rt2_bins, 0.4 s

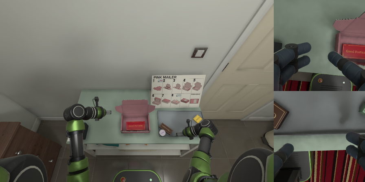R 416 -342 71, 11 1 -99, 5 -100 0, 80, tips 0 -49 146, 12 48 147, -12 49 147. L 489 209 297, 44 1 -90, 2 -100 0, 26, tips 0 22 145, 12 -21 146, -12 -21 147. Base. Head 0 54. Camera 135 0 1044, 57 0 -82, 0 -100 0

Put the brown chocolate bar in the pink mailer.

0 148 150 131 126 136 181 149 128 135 127 128 122 128 128 122 128 128 128 128 128 128 128 204 128 128 128 128 128 128 128 128 128 128 128 128 128 128
